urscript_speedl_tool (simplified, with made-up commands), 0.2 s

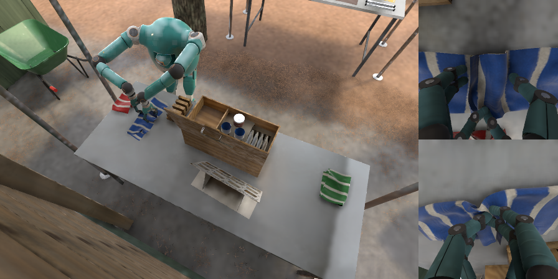R -559 1345 1018, 19 97 -14, 55 1 84, 0, tips 0 -2 145, 12 9 146, -12 2 146. L -491 1359 973, -1 100 1, -53 0 -85, 74, tips 0 46 145, 12 -45 147, -12 -45 147. Base. Camera 1382, -3 87 49, 100 3 0

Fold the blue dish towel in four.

right: speedl(in_tool([0.000, 0.000, 0.000, 0.00, 0.00, 0.00]), a=5)
right: rq_move(255)
right: set_thumb([0.000, 0.000, 0.000])
right: set_index([0.000, 0.000, 0.000])
right: set_middle([0.000, 0.000, 0.000])
left: speedl(in_tool([0.000, -0.002, 0.027, 0.00, 0.00, 0.00]), a=5)
left: rq_move(106)
left: set_thumb([0.000, 0.000, 0.000])
left: set_index([0.000, 0.000, 0.000])
left: set_middle([0.000, 0.000, 0.000])
set_base([0.000, 0.000, 0.00])
